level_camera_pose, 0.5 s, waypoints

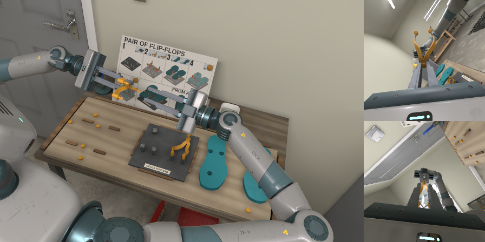R -42 638 696, -90 0 43, -30 71 -64, 24. L -118 641 736, 90 2 -43, -32 71 -63, 16. Base. Camera 978, 6 73 68, 100 -9 0
R489659424410500543470571436024 L471660434590502457468571437016 B500500500

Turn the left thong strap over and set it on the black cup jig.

R482660428410499543469571437024 L470661434590502457468571437000
